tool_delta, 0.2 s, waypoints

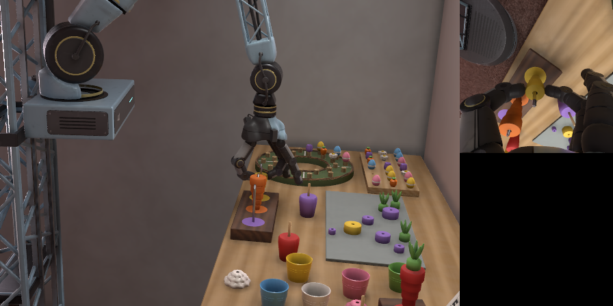R 103 551 1582, 0 100 0, 92 0 40, 33, tips 0 -32 158, 30 94 177, 0 25 161, -30 99 175. Base. Camera 636, 1 29 96, 100 -3 0

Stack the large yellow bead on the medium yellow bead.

R500500498500500500502t500498500i500500500m500501500r500500500
